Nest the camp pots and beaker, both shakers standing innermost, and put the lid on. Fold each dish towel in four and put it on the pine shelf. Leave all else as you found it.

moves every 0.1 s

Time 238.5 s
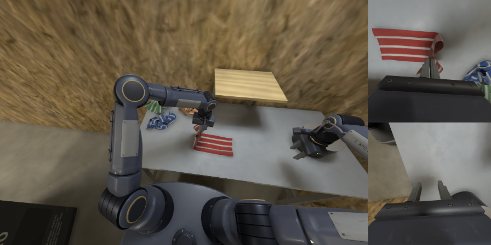C551 R637638315500600500521500598042e619554243 L526646353499600500402499521003e460555325 E508552

L483499501 B500483500
L483500501 B500484500
L483499502e486500500 B500483500
L484499502 B500484500
L485499501 B500485500
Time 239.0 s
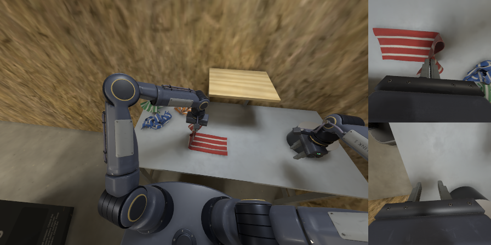C551 R636638315500600500521500598042e619554243 L518646355500600500402500521003e454554325 E508552

L485499501 B500486500
L487499501 B500487500
L487500501 B500488500
L490500500 B500491500
L492499500 B500493500
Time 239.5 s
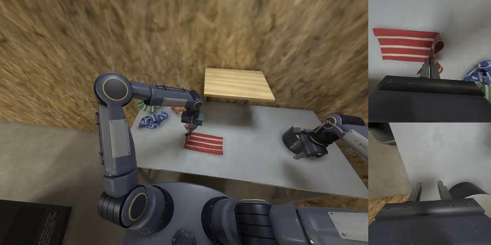C551 R636638315500600500521500598042e619554243 L511646355499600500402499521003e449552323 E508552

L494499500 B500495500
hold
hold
hold
hold
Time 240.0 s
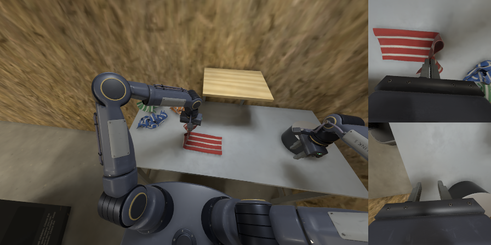C551 R636638315500600500521500598042e619554243 L510646355499600500402499521003e449552323 E508552

hold
hold
hold
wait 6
L501500499500500501500
L503500498501500502500
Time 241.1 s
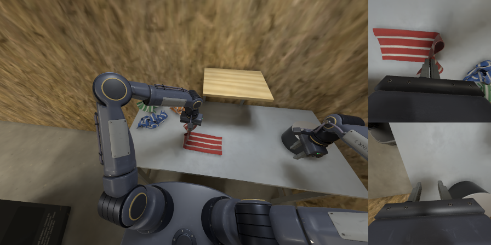C551 R637638315500600500521500598042e619554243 L511646355498600500402498521003e449552323 E508552

L509501497501500504500
L513501496502500506500
L517502495502500508500
L518502495502500509500
L519502495502500509500
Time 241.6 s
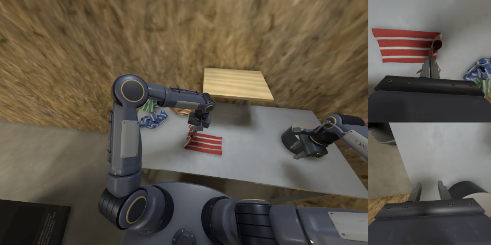C551 R636638315500600500521500598042e619554243 L518647354488599502403487521003e461554324 E508552

L519502495503500509500
L518502495503500509500
L518502495502500509500
L519502495502500508500
L518504495502500508500
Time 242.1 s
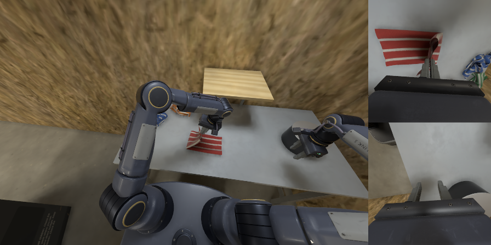C551 R636638315500600500521500598042e619554243 L529649351471595506407470520003e478558324 E508552

L517506495502500508500
L516509496502500509500
L516511496502500508500
L516512495502500508500
L515513495502500508500
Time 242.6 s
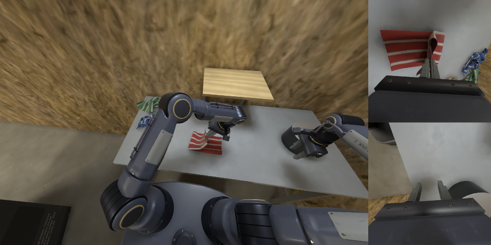C551 R636638315500600500521500598042e619554243 L537653350458590509412457519003e494566322 E508552

L515512496502500508500
L514513496502501507500e528526495
L514512496503501507500e526526494
L515513495503500508500e528529491
L515511496502500508500e529530488
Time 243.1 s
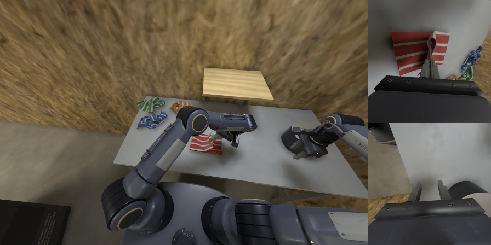C551 R636638315500600500521500598042e619554243 L546661348444582512420443517003e508579319 E508552

L514512496502500507500
L512510497502500506500
L509507496501500505500
L505505497
hold
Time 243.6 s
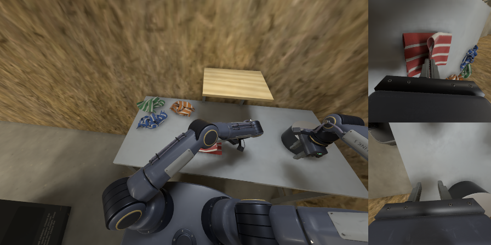C551 R636638315500600500521500598042e619554243 L551665347438577513425436516003e518591314 E508552

hold
hold
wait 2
L500501499500500501500
L502503499
L503507498
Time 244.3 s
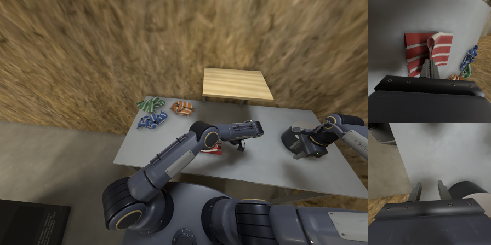C551 R636638315500600500521500598042e619554243 L552666347437576513425436516003e520593313 E508552

L504509498
L504511498
L504511498
L503508498
L502505499
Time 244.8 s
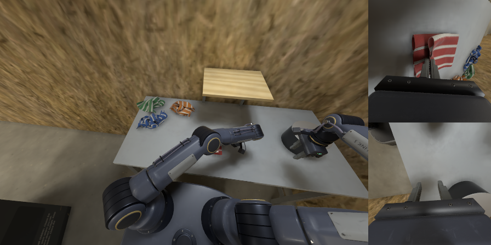C551 R636638315500600500521500598042e619554243 L554671346437576513425435516003e522600311 E508552

L501502499501500500500
hold
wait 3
L499499499500500500506
L499498499
L500498499500500500510
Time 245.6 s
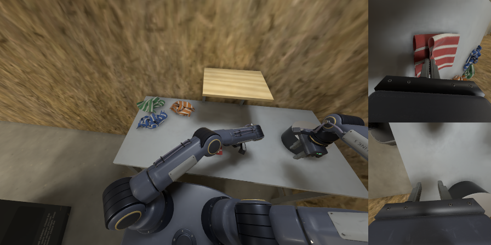C551 R636638315500600500521500598042e619554243 L555672346437576514426435516003e523601310 E508552

hold
L500498499500501499505
L501497499
L503496498499500498503
L506496497499500497500
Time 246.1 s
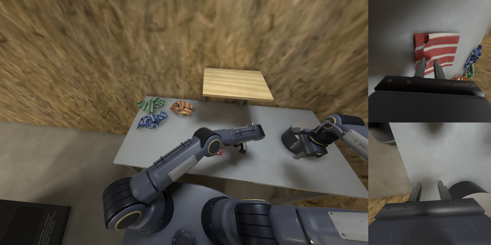C551 R636638315500600500521500598042e619554243 L556671346438577514425436517021e523601310 E508552

L508494497499500496504
L509491497499500494500
L508489498498500492500
L505484499498500489500
L503480499497500486505
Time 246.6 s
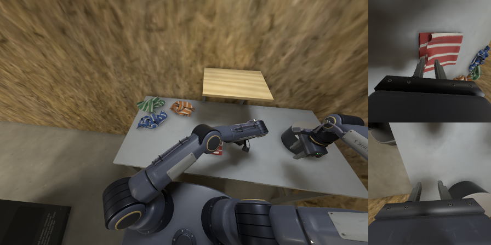C551 R636638315500600500521500598042e619554243 L560666345447584512418446519025e521594312 E508552

L501476499496500483500
L497476499496500483500
L484479499497499486500
L471481500497499489505
L461484500497500491500e449465518
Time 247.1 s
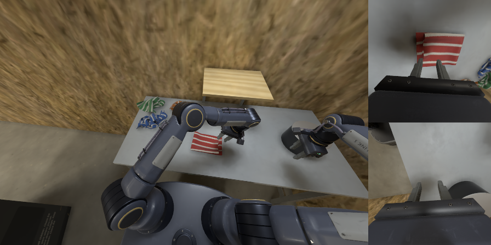C551 R636638315500600500521500598042e619554243 L555656345471595507407470520035e502572320 E508552

L458484501498500492500e447469514
L456485501498500492500
L456484501498500492504
L456485500498500492500
L457485501498500492503
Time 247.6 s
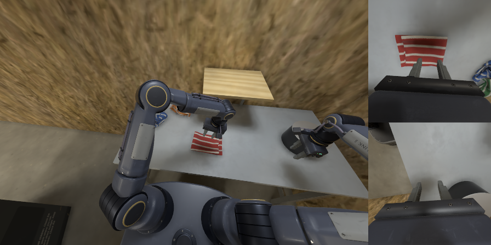C551 R636637315500600500521500598042e619554243 L536648346484599504404483521039e474556324 E508552

L457485501497500492500
L457485501497500493500
L457486501498500493500e451487490
L456486502499500494500e451488487
L455490503499500496500
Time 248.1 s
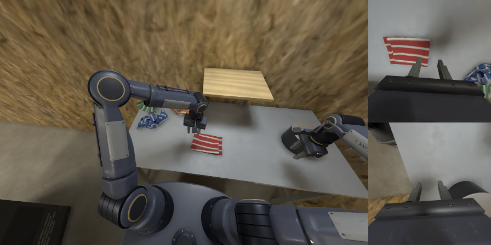C551 R636638315500600500521500598042e619554243 L513641347498600501402498522042e449548319 E508552

L454492504499500498503
L453494505
L453495505
L452495506
L453495506
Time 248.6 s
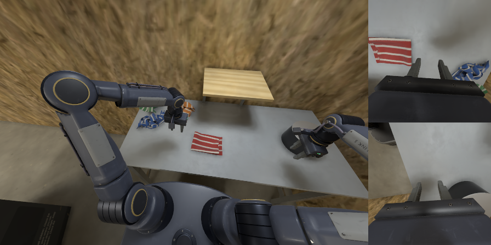C551 R637638315500600500521500598042e619554243 L489638349500600500402500522045e433543309 E508552

L452495506
L453496506
L453495506
L454495505
L463496504e487499487
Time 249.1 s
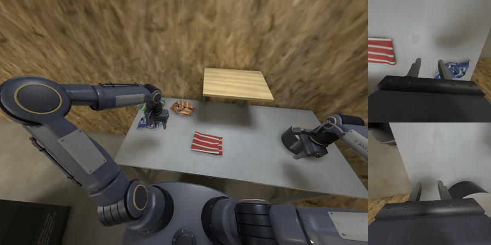C551 R637638315500600500521500598042e619554243 L466636353500600500402500522045e423540298 E508552

L474498503
L486499501
hold
hold
hold
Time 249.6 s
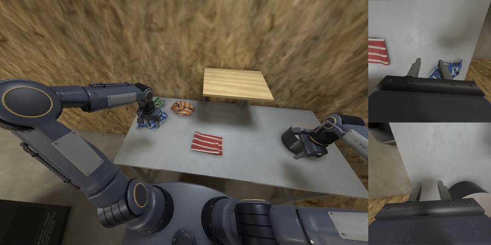C551 R637638315500600500521500598042e619554243 L459635353500600500402500522045e421540295 E508552

hold
R495500500
R488501501501500500503
R477503504
R467505506502499499500
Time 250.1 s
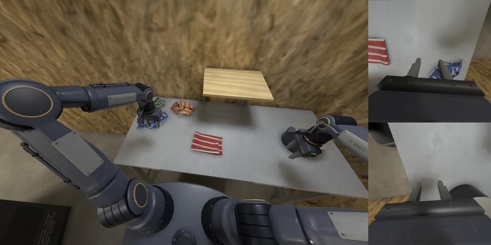C551 R632638316500600501522499598042e619553243 L459635353500600500402500522045e421540295 E508552

R459506508502499499500
R455507508503499500504
R453507509503500500500
R453507509503500500500
R453507509502499500500
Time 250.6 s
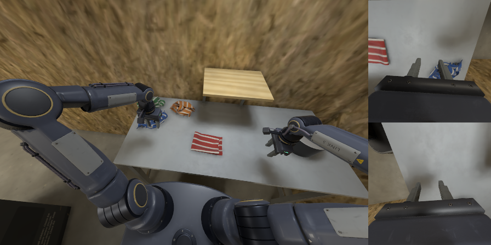C551 R608643321501600505520495598046e615550248 L459635353500600500402500522045e421540295 E508552

R454507508502499500500
R454507508503499500500
R454507509503500500503
R454507509503500500500
R455507509503499500500
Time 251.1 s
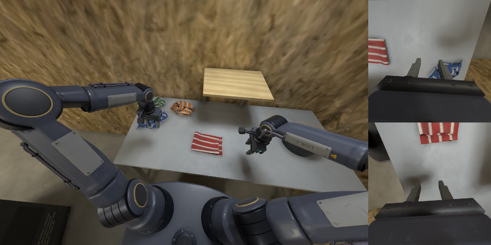C551 R587646325502600509520491598046e615550258 L459635353500600500402500522045e421540295 E508552

R455507508e501509532
R455508508502499500500e500511536
R455508508503499499500e496510538
R454508509
R455509509502500500500
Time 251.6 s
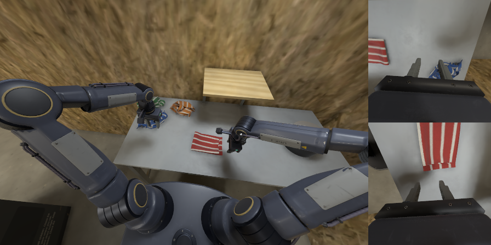C551 R561651331503599513518487597049e613554277 L459635353500600500402500522045e421540295 E508552

R457512509502500500500
R461517508
R463522508 L500499499
R466525507
R470525507e483523537
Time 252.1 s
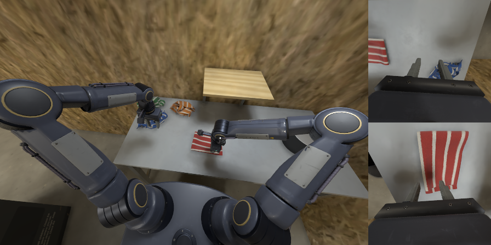C551 R544660334503599514518485597049e604563299 L459635353500600500402500522045e421540295 E508552

R478519505e487519527
R487511502501500500500e491512516
R494505500
hold
hold
hold
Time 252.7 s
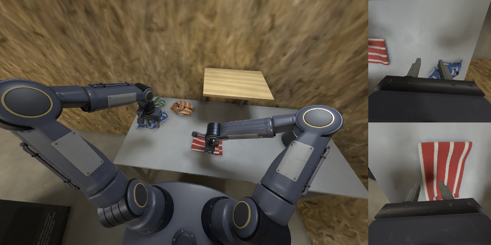C551 R537666336503599515518484597049e599568307 L459635353500600500402500522045e421540295 E508552

hold
hold
R501499500
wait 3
R500501499
R500503499
R500505498
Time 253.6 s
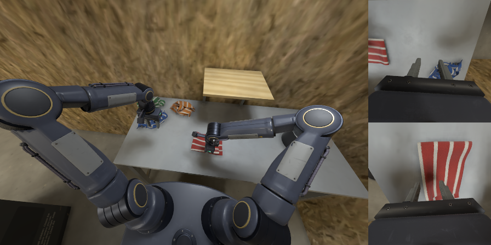C551 R537667336503599515518484597049e599568307 L459635353500600500402500522045e421540295 E508552

R500505498
R500505499
R500505499
R500506499500499501500
R500506499
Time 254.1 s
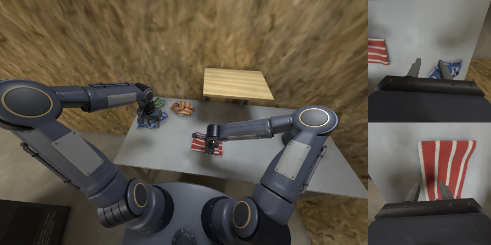C551 R537670336503599515517484597049e599570308 L459635353500600500402500522045e421540295 E508552

R500506499
R500505499
R500505499
R500505499
R500505499
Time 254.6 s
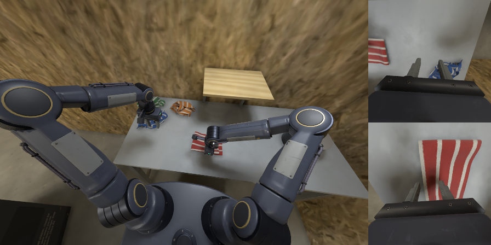C551 R537673336502599515517485597049e599572310 L459635353500600500402500522045e421540295 E508552

R500505499
R500506499
R500506499
R500506499
R500505498
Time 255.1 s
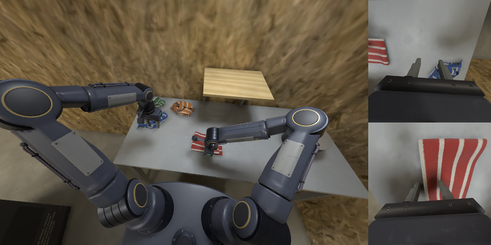C551 R537676336502599515517485597049e599574311 L459635353500600500402500522045e421540295 E508552

R500499499
hold
hold
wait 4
R500500499
R500501499500500500491
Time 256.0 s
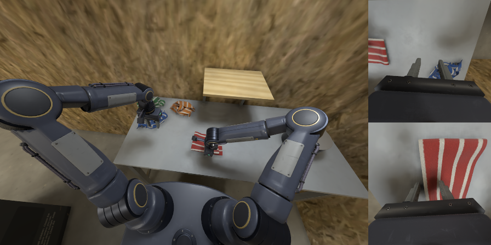C551 R537676336502599515517485597049e599574311 L459635353500600500402500522045e421540295 E508552

hold
hold
R500501500
R500501500501500500490
hold
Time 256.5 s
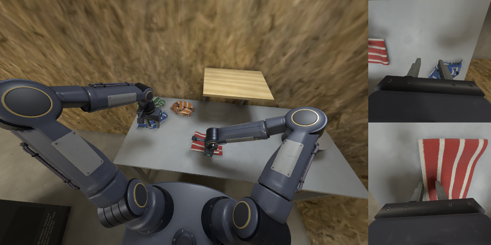C551 R537676336503599515517485597030e598574311 L459635353500600500402500522045e421540295 E508552

R500500499500500500490
R500501499
hold
hold
R500501499501500500490
hold
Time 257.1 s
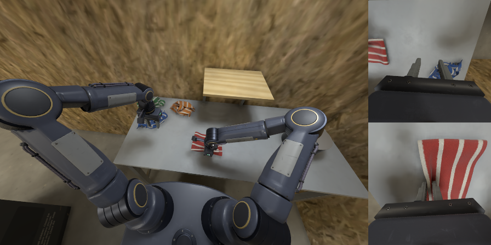C551 R537677336503599515517485597014e598574311 L459635353500600500402500522045e421540295 E508552

hold
hold
R501502499500500500494
R501502499500500500494
R501501499
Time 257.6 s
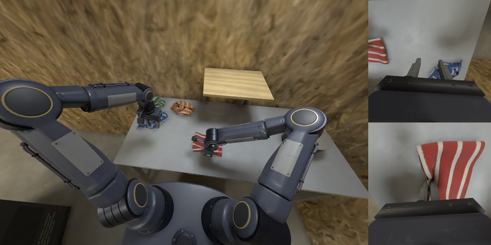C551 R537677336503599516517484597006e598574312 L459635353500600500402500522045e421540295 E508552

hold
hold
R501502500499500500490
hold
R501501499
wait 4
R501500499
R501499500500501500500
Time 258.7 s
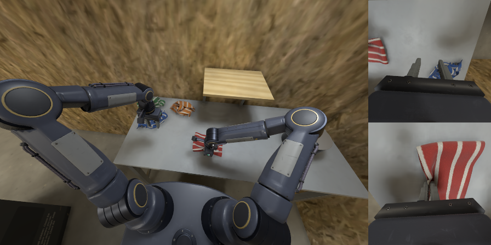C551 R537677336503599515517484597005e598574311 L459635353500600500402500522045e421540295 E508552

R501495500
R500490500
R500486502501500500500
R501483504
R502480505501500500500
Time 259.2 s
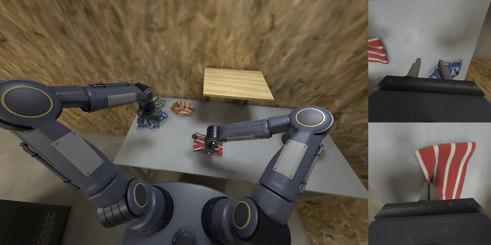C551 R538672337503599516518484597003e599571309 L459635353500600500402500522045e421540295 E508552

R502477507502500500500
R501477507502500499500
R502476508502500499500
R502477507
R502479507502500500500
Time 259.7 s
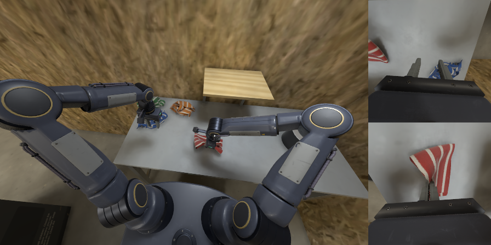C551 R539660341503598519518481597003e599564304 L459635353500600500402500522045e421540295 E508552

R501485505e502496495
R501490503e502499497
hold
hold
hold
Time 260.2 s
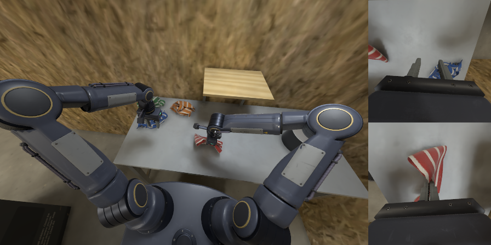C551 R539656343503598520518480596003e600562302 L459635353500600500402500522045e421540295 E508552

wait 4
R501498499501500500500
R501495500502500500500
R503490501503500499500
R505485502504500499500
R507479503505499499500
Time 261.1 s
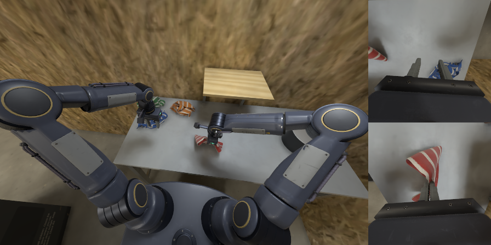C551 R540652343504597524518476595003e600559299 L459635353500600500402500522045e421540295 E508552

R509474504506499499500
R510469506507499499500
R511466507508499499500
R512464507508499499500e504483473
R512465506508499498500e504485473
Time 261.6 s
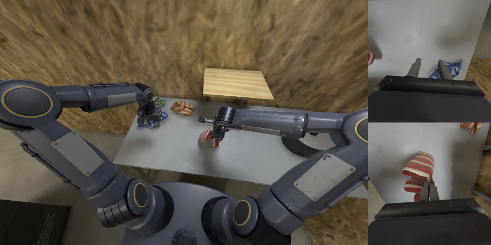C551 R545637347505593535515464592003e602550287 L459635353500600500402500522045e421540295 E508552

R513465506509499498500
R512465507509499498500
R512465507508499499500
R512465507508499499500
R513465506509499498500
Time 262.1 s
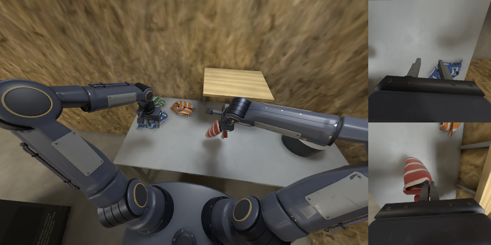C551 R551619351507587549513451586003e602542271 L459635353500600500402500522045e421540295 E508552

R513465505509499498500
R514465506510499498500
R516466506510499499500
R517467506510500499500e486487467
R519466505510500498500
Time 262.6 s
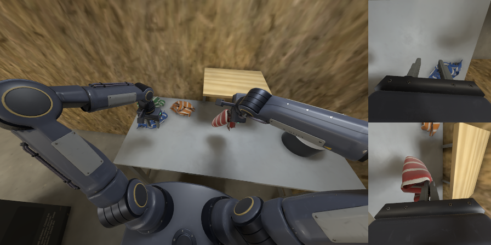C551 R559602354508578562510437577003e596535255 L459635353500600500402500522045e421540295 E508552

R520468504510500498500
R520468505511500498500e446479462
R519467505511500499500e448484469
R520465505512500499500
R521467505512500498500
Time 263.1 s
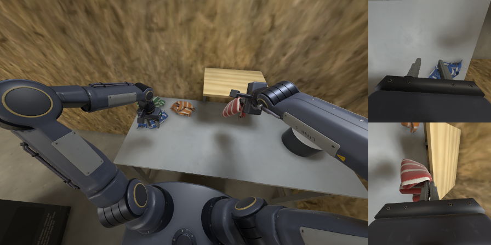C551 R569586357510565576508424564003e575527238 L459635353500600500402500522045e421540295 E508552

R522468505511500498500
R521471508510500498500
R518476509509500499500
R512486506
hold
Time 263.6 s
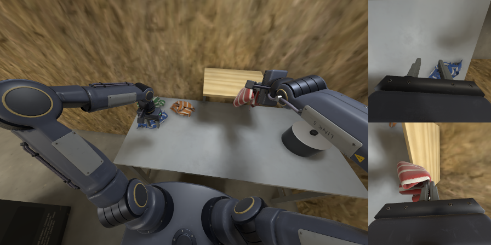C551 R578573362511552585507415552003e573527235 L459635354500600500402500522045e421540295 E508552

R501499499
hold
R500499500501500500500
R506495506503500500500
R513491514505500499500
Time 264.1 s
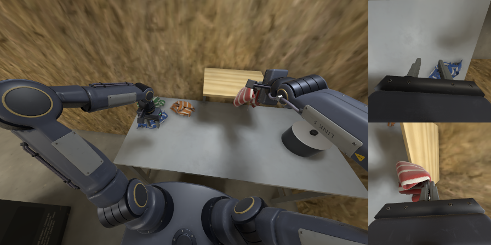C551 R579572363511551586507414550003e574527236 L459635354500600500402500522045e421540295 E508552

R518490523506500499500
R518493527505500499500
R518496529505500500500
R518497530505500500500
R517498530505500499500
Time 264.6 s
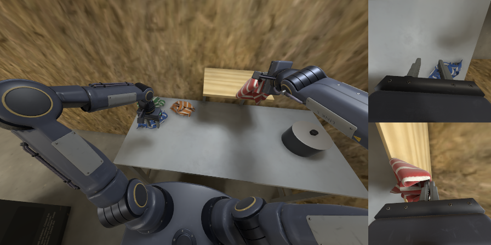C551 R588569377511543589506410543003e589532247 L459635353500600500402500522045e421540295 E508552

R517498530505500499500
R515498529504500499500
R513498529503500499500
R512499529
R510501529502500500500
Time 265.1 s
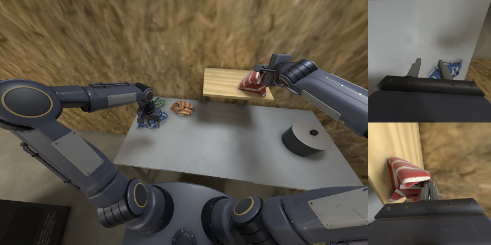C551 R595569391512538592505408538003e601540262 L459635353500600500402500522045e421540295 E508552

R509501528
R507501528
R506501528
R506502528
R507502528
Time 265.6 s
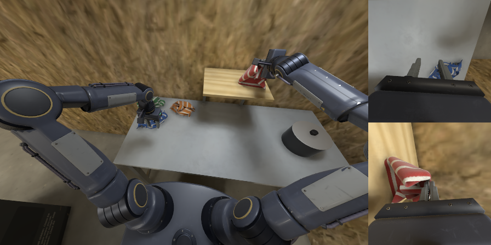C551 R599570408512538592505407537003e606548277 L459635353500600500402500522045e421540295 E508552

R507501528
R506501527
R506501528
R506502528
R506502528
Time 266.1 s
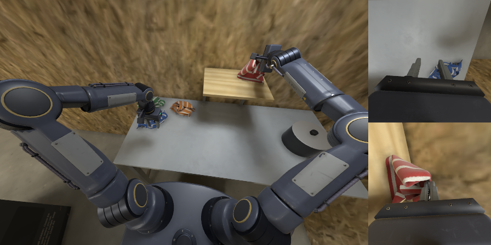C551 R602572423511538592505407537003e606559292 L459635353500600500402500522045e421540295 E508552

R506501526
R505501523
R504501519
R504500516
R503500510
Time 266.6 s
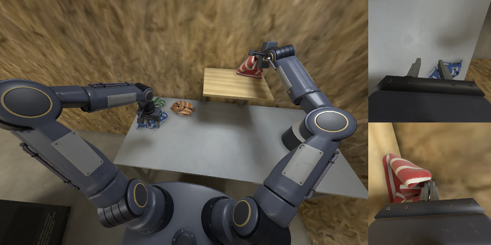C551 R605573434511538592505407537003e602567304 L459635353500600500402500522045e421540295 E508552

R501500505
R501499502
R500499500
hold
hold
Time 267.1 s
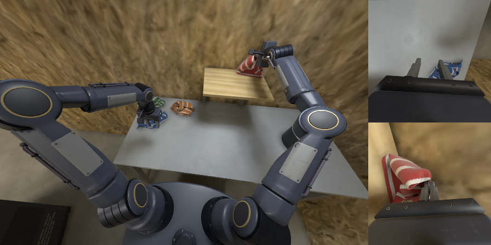C551 R605574437512537592505407537003e601569306 L459635353500600500402500522045e421540295 E508552

hold
hold
hold
R499498499
hold
